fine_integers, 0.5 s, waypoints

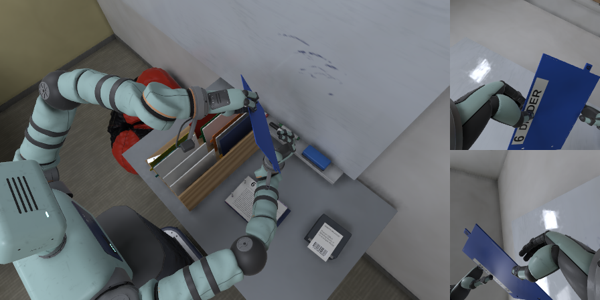R 602 -190 1249, -28 38 88, 77 -46 44, 21, tips 13 23 105, 18 56 105, 4 56 105. L 563 -136 1373, 58 -10 -80, -65 54 -54, 0, tips 12 -34 103, 17 -44 104, 3 -43 105. Base. Camera 308 -381 1872, 26 37 -89, 73 -68 -8
60186,-19031,124948,810,-5901,-21051,2081,1316,2252,10476,1764,5584,10505,351,5601,10529,56335,-13617,137257,-12073,22910,-5199,0,1190,-3419,10321,1686,-4390,10436,282,-4338,10460,0,0,0

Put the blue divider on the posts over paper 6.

59958,-18610,125873,795,-5891,-21049,275,1301,3271,10483,1763,4909,10508,352,4618,10536,56376,-13624,137245,-12072,22911,-5192,0,1086,-4884,9659,1666,-3630,10114,387,-3796,10219,3,-4,-2
